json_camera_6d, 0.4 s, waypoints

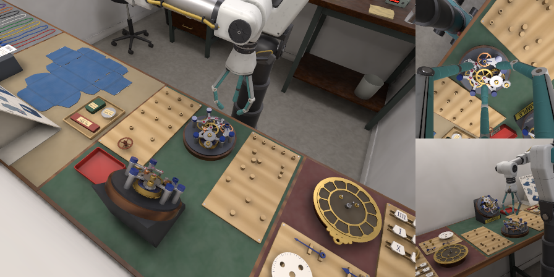R 78 -106 745, -7 61 79, -36 72 -59, 52, tips 0 -32 199, 28 16 200, -28 16 200. Camera 1547, 8 -61 -79
{"arm": {"position": [0.078, -0.106, 0.745], "rotation": [0.931, 0.325, -0.166, -0.358, 0.721, -0.593], "gripper": 0.052, "thumb": [0.000, -0.032, 0.199], "index": [0.028, 0.016, 0.200], "middle": [-0.028, 0.016, 0.200]}}

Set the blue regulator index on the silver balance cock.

{"arm": {"position": [0.079, -0.107, 0.743], "rotation": [0.931, 0.324, -0.167, -0.358, 0.726, -0.586], "gripper": 0.052, "thumb": [0.000, -0.033, 0.199], "index": [0.028, 0.016, 0.200], "middle": [-0.028, 0.016, 0.199]}}
